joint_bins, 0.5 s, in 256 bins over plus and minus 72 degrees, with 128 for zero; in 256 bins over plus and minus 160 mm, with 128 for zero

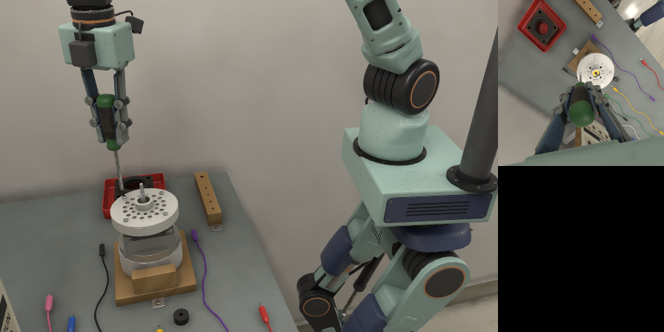R joints -30 31 -33 77 18 76 109, 571 90 300, 0 1 -100, -93 37 0, 26. Torso joints 386. Base. Camera 384 810 642, -6 -86 -51, -100 7 0

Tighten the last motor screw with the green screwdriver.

141 124 148 129 117 126 29 0 128 128 128 128
